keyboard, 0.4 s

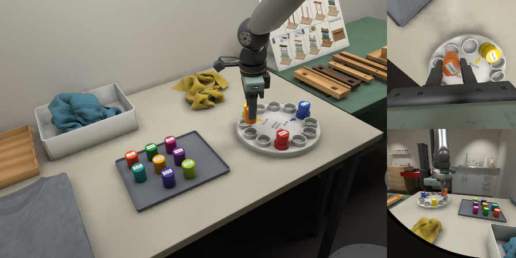R 122 491 728, 0 100 0, 2 0 100, 33. Base. Camera 1361, -5 60 80, 100 9 0

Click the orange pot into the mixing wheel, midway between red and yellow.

> f25 s1 x33
